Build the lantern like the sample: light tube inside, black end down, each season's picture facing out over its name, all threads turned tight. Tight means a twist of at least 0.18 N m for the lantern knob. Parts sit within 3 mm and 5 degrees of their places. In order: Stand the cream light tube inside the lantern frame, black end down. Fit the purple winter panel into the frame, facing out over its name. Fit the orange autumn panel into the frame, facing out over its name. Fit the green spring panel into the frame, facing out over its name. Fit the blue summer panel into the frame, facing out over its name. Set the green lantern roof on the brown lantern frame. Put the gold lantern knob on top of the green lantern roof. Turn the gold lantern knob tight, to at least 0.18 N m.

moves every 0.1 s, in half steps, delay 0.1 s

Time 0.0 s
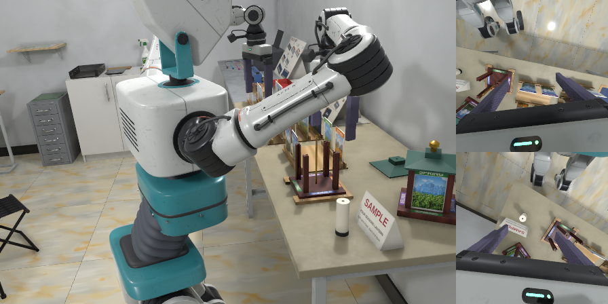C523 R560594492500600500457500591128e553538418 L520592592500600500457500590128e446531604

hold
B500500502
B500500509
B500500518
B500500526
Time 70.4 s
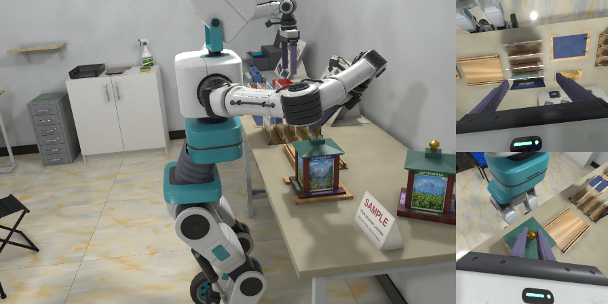C523 R560610549451577541565500576024e537568471 L560593691500600500487500599128e489537714

hold
hold
R502504502
R502510502
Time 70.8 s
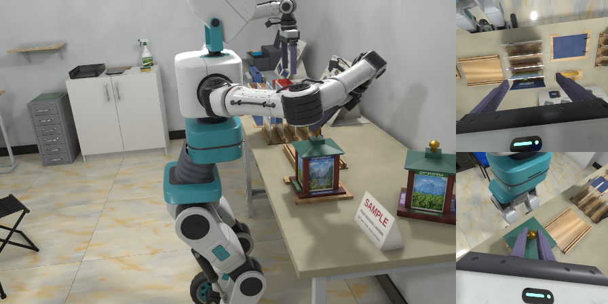C523 R560611549451577541564500577024e538569471 L560593691500600500487500599128e489537714

R500516502
R500518500502500500500
hold
R500504500
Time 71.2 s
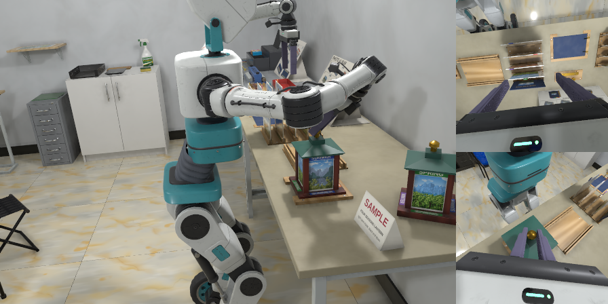C523 R560614550451576542564499577024e538570471 L560593691500600500487500599128e489537714

hold
hold
R500502500500500500513
hold
L500500500
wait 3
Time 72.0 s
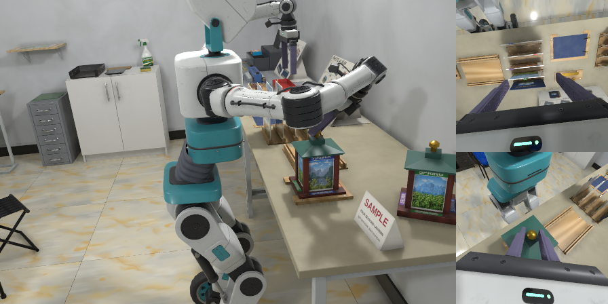C523 R560614550451576542564499577037e538570471 L560593691500600500487500599128e489537714

R500500500
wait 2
R500500498493482492500
R501500496489462485500
R501500496488452481500e536474539
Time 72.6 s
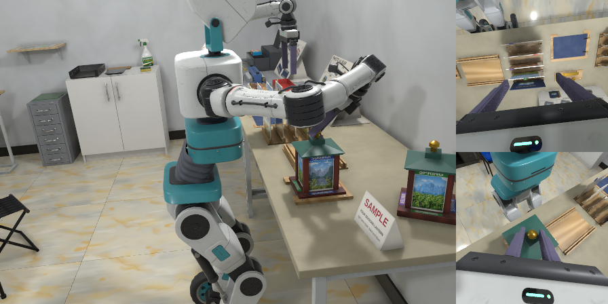C523 R560614549450579535557499582037e539570472 L560592691500600500487500599128e489537714

R501504496488446479500
R501504496492442474500
R503502497494438470500
R503502497497436469500
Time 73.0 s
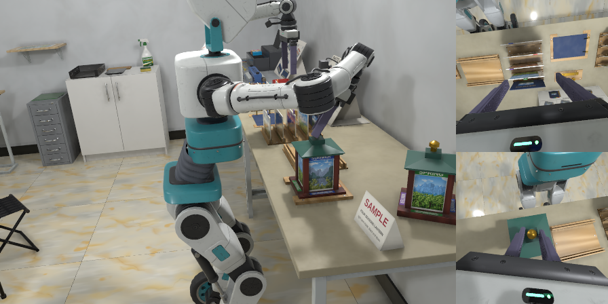C523 R560615548457590509518499598037e546565481 L560593691500600500487500599128e489537714

R503504497499434469500
R502504498503436470500e499484504
R504502499508438471500
R504502499512440474500
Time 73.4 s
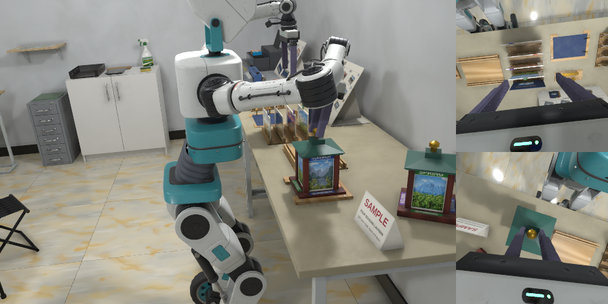C523 R561615548479598493469500595037e548562484 L560593691500600500487500599128e489537714

R502502500513444478500
R502502500512450482500
R502502502512460484462
R502502500508476492500
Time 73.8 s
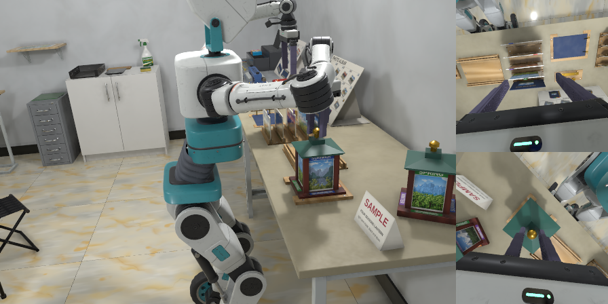C523 R562616548497600498433500575037e545563479 L560593691500600500487500599128e489537714

hold
R500500500500500500500
hold
hold
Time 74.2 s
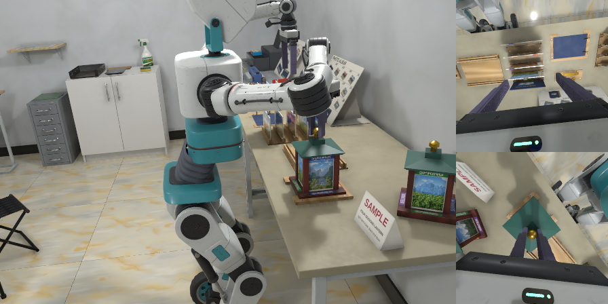C523 R562616548500600500428500570024e543564477 L560593691500600500487500599128e489537714

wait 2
R500500500500546500500
R500500500500594500500e496488499
R500500500500610500500
R500500500500610500500
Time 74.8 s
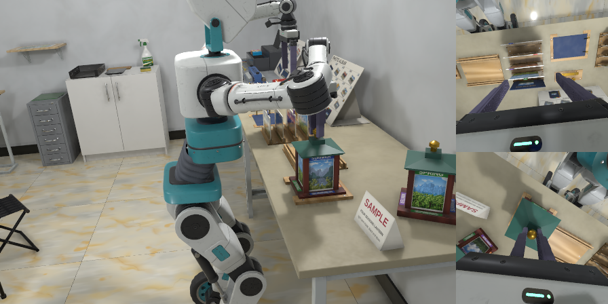C523 R562616548500600500466500594024e543563477 L560592691500600500487500599128e489537714

R500500500500610500500e494484499
R500500500500610500500
R500500500500610500500
R500500500500610500500
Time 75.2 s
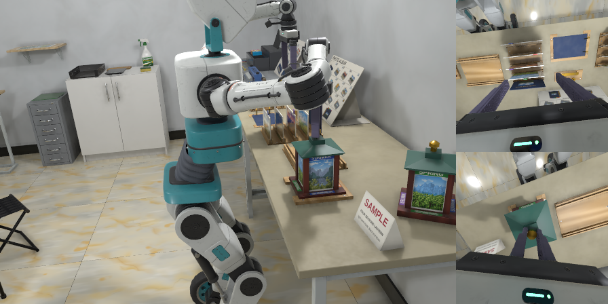C523 R562616548500600500547500588024e541560476 L560593691500600500487500599128e489537714

R500500500500610500500e494484499
R500500500500610500500
R500500500500610500500
R500500500500610500500
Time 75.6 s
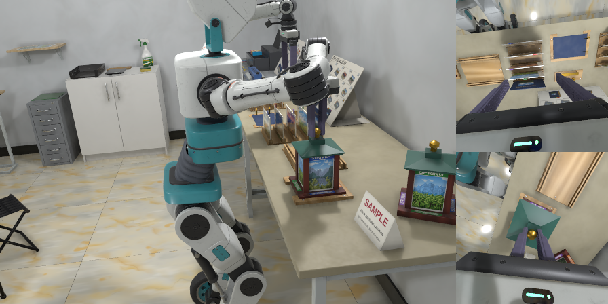C523 R562616548500600500597500525024e541558476 L560593691500600500487500599128e489537714

R500500500500612500500e494486499
R498500500500612500500
R498500500500610500500
R498500500500610500500
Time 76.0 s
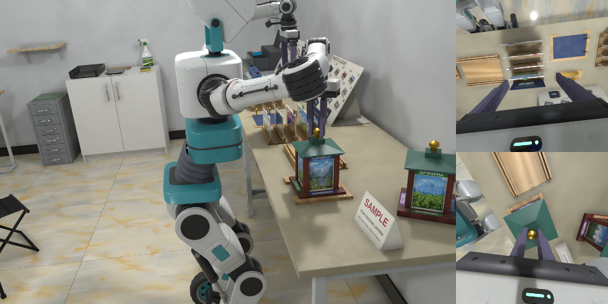C523 R562616548500600500583500444024e540555477 L560593691500600500487500599128e489537714

R498498500500610500500e494484501
R500498500500610500500
R500498500500610500500
R500498500500610500500e494484501
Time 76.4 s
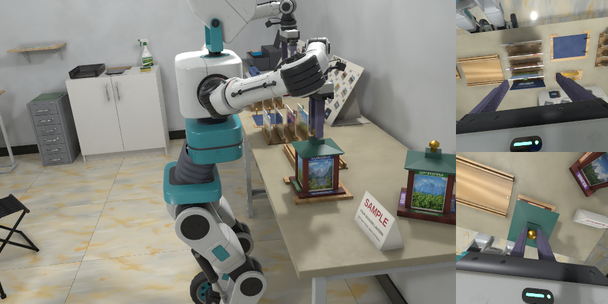C523 R562616548500600500514500401024e539553477 L560593691500600500487500599128e489537714

R500498500500610500500
R500498500500610500500
R500498500500610500500
R500498502500612500500e493482503
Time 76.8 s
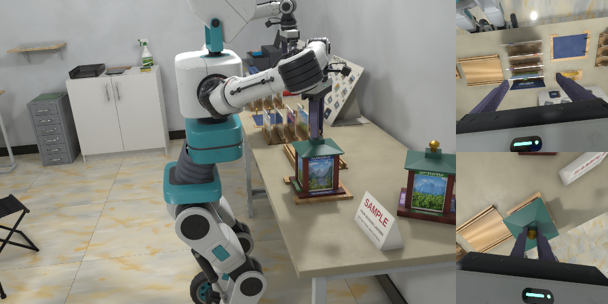C523 R562616548500600500436500423024e538550477 L560593691500600500487500599128e489537714

R500498502500612500500
R500498502500602500510
R500498500500564500500
hold
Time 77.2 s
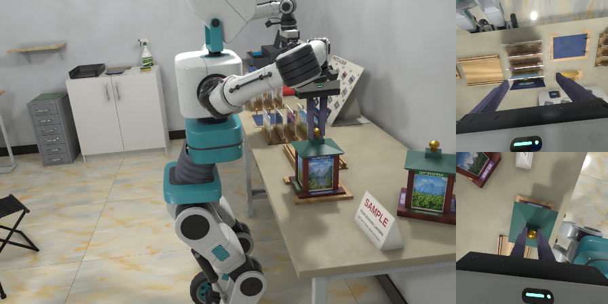C523 R561616548500600500401500489026e537547477 L560593691500600500487500599128e489537714

hold
hold
hold
R500500500500454500500
R500500500500408500500e504508499
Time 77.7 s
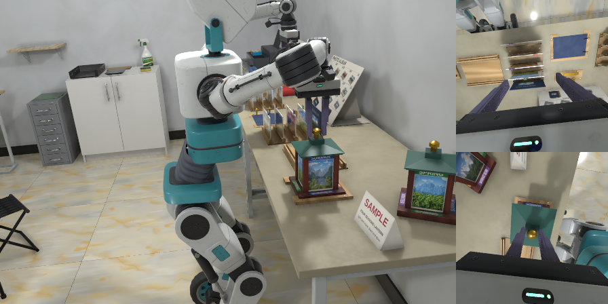C523 R562616548500600500401500489034e536547477 L560593691500600500487500599128e489537714

R500502500500390500500
R500500500500390500500
R500500500500390500500
R500500500500390500500e503510497
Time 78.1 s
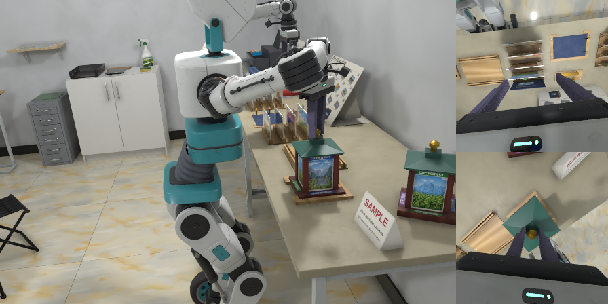C523 R562616548500600500440500420034e538550477 L560593691500600500487500599128e489537714

R500500500500390500500
R500500500500390500500
R500500500500390500500e503512497
R500500500500390500500
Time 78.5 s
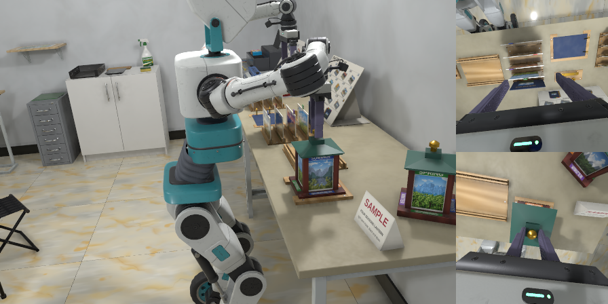C523 R562616548500600499520499402034e539553477 L560593691500600500487500599128e489537714

R500500500500390500500
R500500500500390500500e504512499
R500500500500390500500
R500500500500390500500
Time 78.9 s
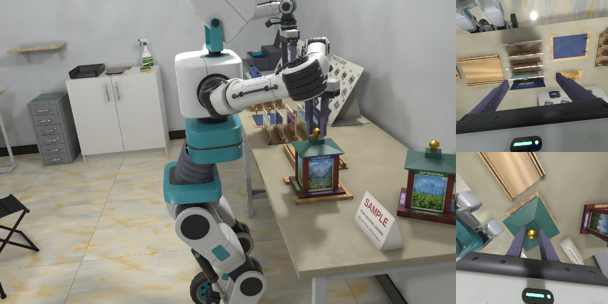C523 R562616548501600500586499449034e540555477 L560592691500600500487500599128e489537714

R500502500500390502500e504512499
R500502500500390502500
R500500500500388500500e502510498
R500500500500388500500
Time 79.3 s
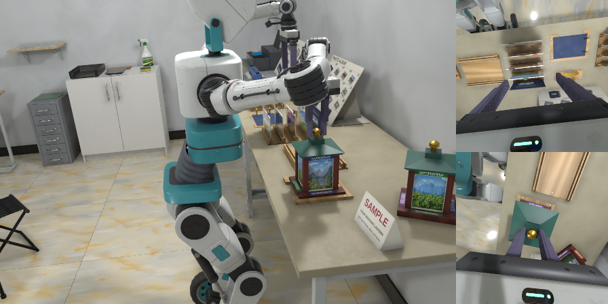C523 R562616548500600500596500530034e541558477 L560593691500600500487500599128e489537714

R500498500500390500500
R500500500500390500500e502506500
R500500500500390500500
R500500500500390500500
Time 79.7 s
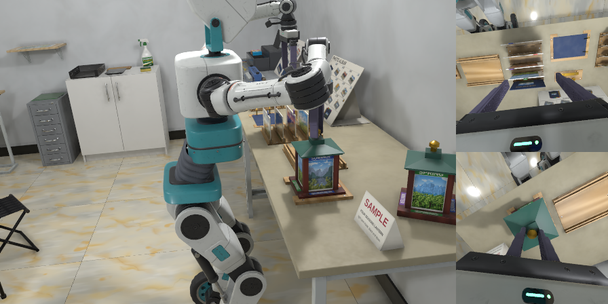C523 R562616548500600500541500591034e541560476 L560593691500600500487500599128e489537714

R500500500500390500500
R500500500500390500500e503508503
R500500500500390500500
R500500500500398500500
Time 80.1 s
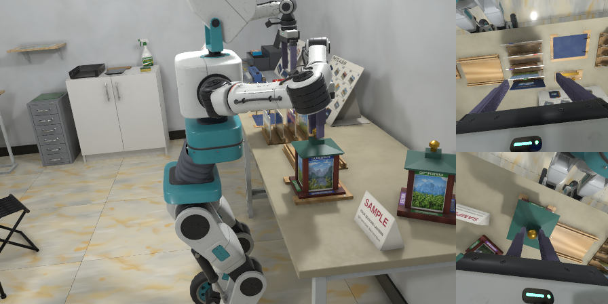C523 R562616548500600501460500592034e542563476 L560593691500600500487500599128e489537714

R500500500498436500500
R500500500498478500500
hold
R500502500500500500465
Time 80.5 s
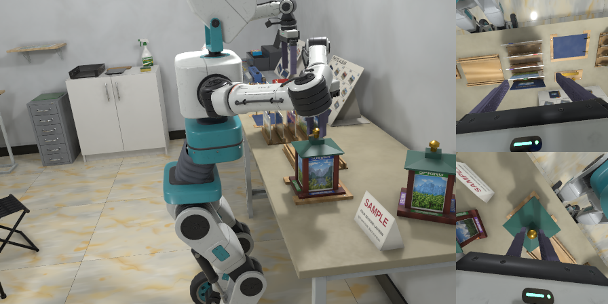C523 R561616548500600500428500570034e543564477 L560593691500600500487500599128e489537714

hold
R500500500
hold
hold
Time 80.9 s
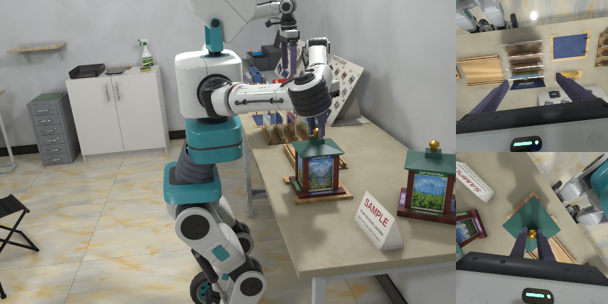C523 R561616548500600500428500570025e543565477 L560593691500600500487500599128e489537714

hold
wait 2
R500500500500548500500e497490497
R500500500500594500500
R500500500500608500500
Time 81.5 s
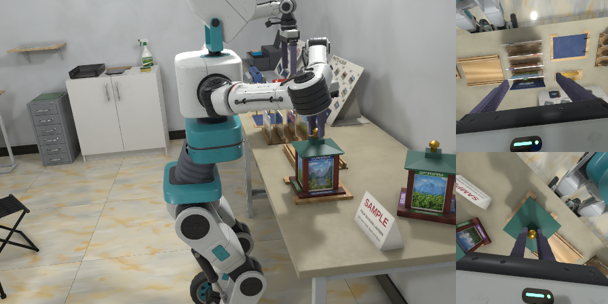C523 R561616548500600500448500585024e543564477 L560592691500600500487500599128e489537714

R500498500500610500500e496490499
R500498500500610500500
R500498500500610500500e494484499
R500498500500610500500
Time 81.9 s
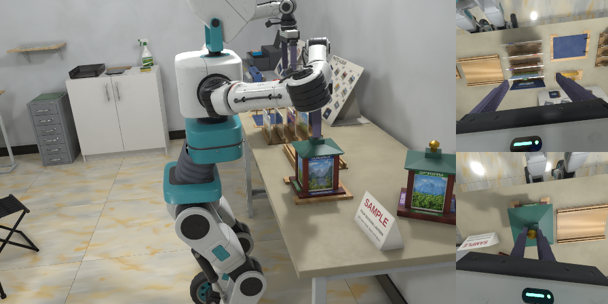C523 R561616548500600500527500596024e542562477 L560593691500600500487500599128e489537714

R500498500500610500500
R500498500500610500500
R500498500500612500500e494486499
R500498500500612500500
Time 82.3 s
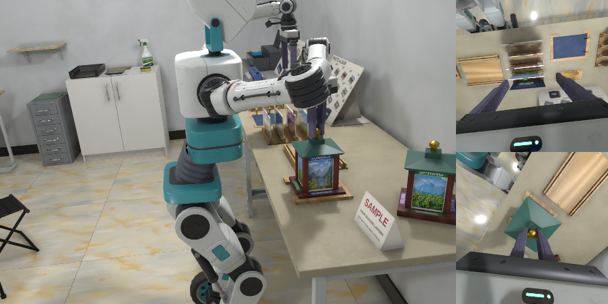C523 R561616548500600500590500544024e541559476 L560593691500600500487500599128e489537714

R500498500500610500500
R500498500500610500500e494482501
R500498500500610500500
R500498500500610500500
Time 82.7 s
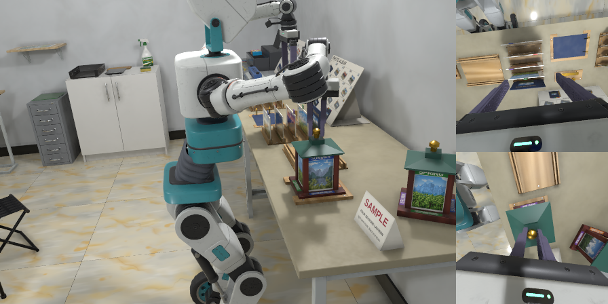C523 R562616548500600500593500463024e540556476 L560593691500600500487500599128e489537714

R500498500500610500500
R500498500500610500500
R500498500500610500500e495484503
R500498500500610500500
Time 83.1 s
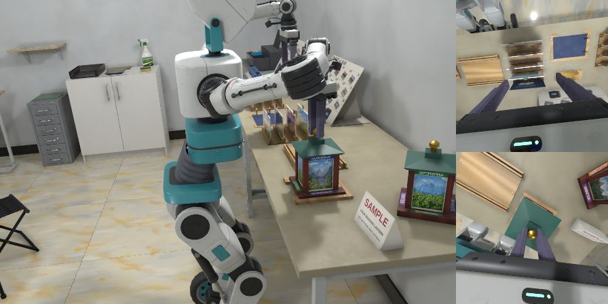C523 R562616548500600500535500406024e539554476 L560593691500600500487500599128e489537714

R500498500500610500500
R500498500500610500500e493482503
R500498500500612500500
R500498500500612500500
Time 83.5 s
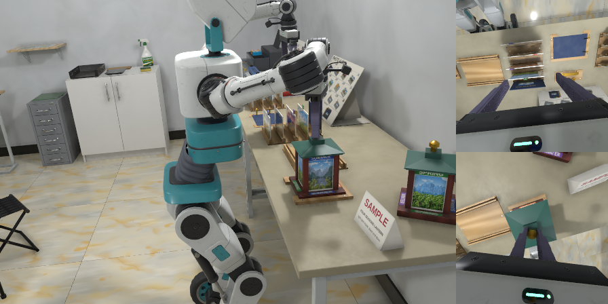C523 R562616548500600500454500411024e538551477 L560593691500600500487500599128e489537714

R500498500500610500500
R500498500500610500500e493482503
R500498500500602500510
R500498500500564500500
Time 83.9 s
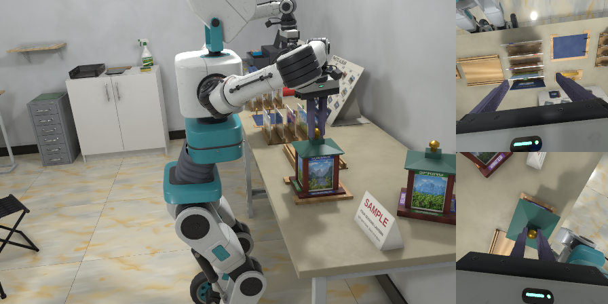C523 R562616548500600500403500475024e537548477 L560592691500600500487500599128e489537714

hold
R500498500500504500500
hold
hold
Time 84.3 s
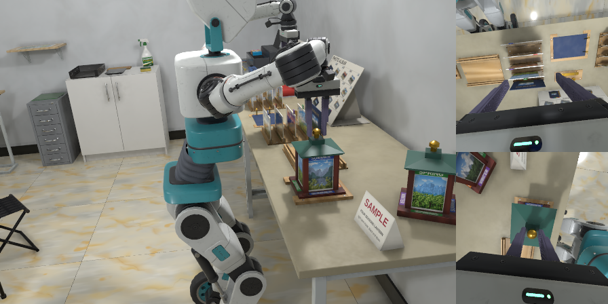C523 R562616548500600500400500494034e536547477 L560593691500600500487500599128e489537714

R500500500500452500500
R500500500500406500500
R500500500500390500500e504512499
R500500500500390500500
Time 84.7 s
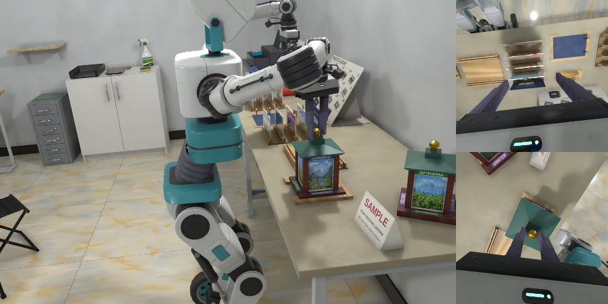C523 R562616548500600500413500451034e537548477 L560593691500600500487500599128e489537714

R500500500500390500500
R500500500500390500500e504512499
R500500498500390500500
R500500500500390500500
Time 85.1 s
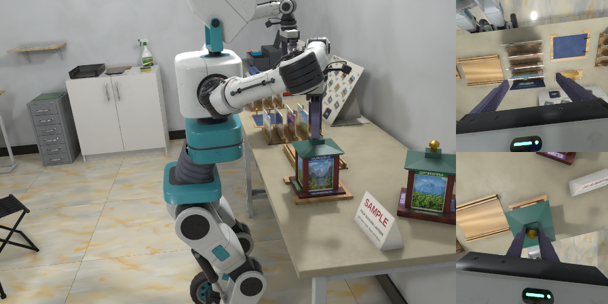C523 R562616548500600500478500402034e538551477 L560593691500600500487500599128e489537714

R500500500500390500500
R500500500500390500500e504510499
R500500500500390500500
R500500500500390500500
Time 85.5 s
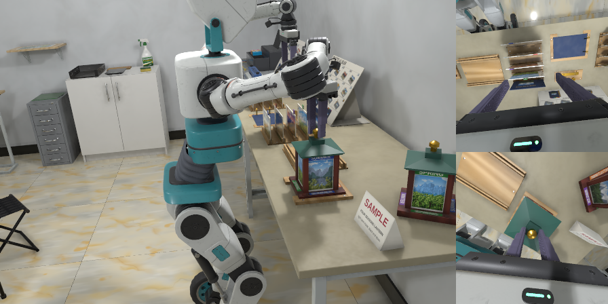C523 R562616548500600500558500418034e539554476 L560592691500600500487500599128e489537714

R500502500500390500500e502510498
R500500500500390500500
R500500500500390500500
R500500500500390500500e504510501
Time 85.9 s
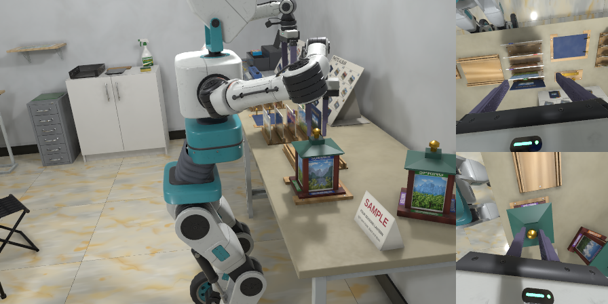C523 R562616548500600500599500488034e540557476 L560593691500600500487500599128e489537714

R500500500500390500500
R500500500500390500500
R500500500500390500500e504510501
R500500500500390500500
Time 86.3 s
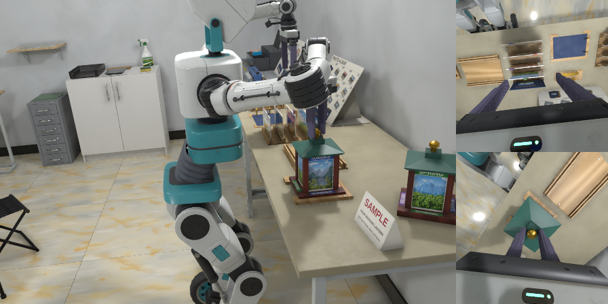C523 R562616548500600500575500566034e541560476 L560593691500600500487500599128e489537714

R500500500500390500500
R500500500500388500500e503506503
R500500500498390500500
R500500500498398500500
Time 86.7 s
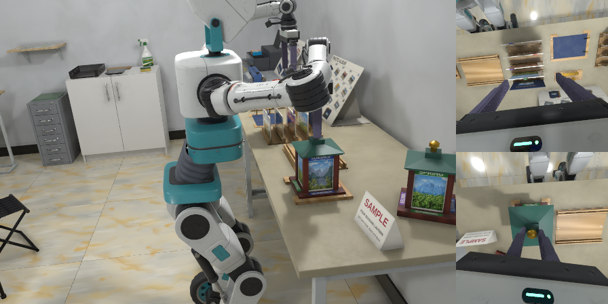C523 R562616548500600501501499600034e542562476 L560593691500600500487500599128e489537714

R500500500500436500500
R500500500500478500500
hold
R500500500500500500465
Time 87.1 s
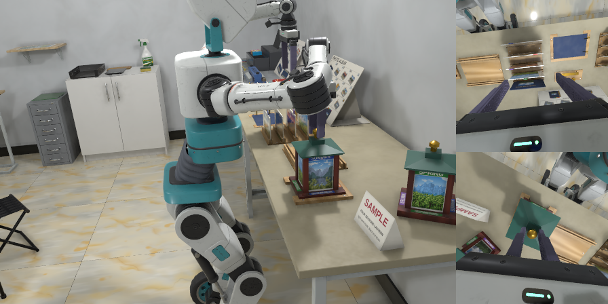C523 R562616548500600500463500593034e543563477 L560593691500600500487500599128e489537714

hold
hold
hold
hold
hold
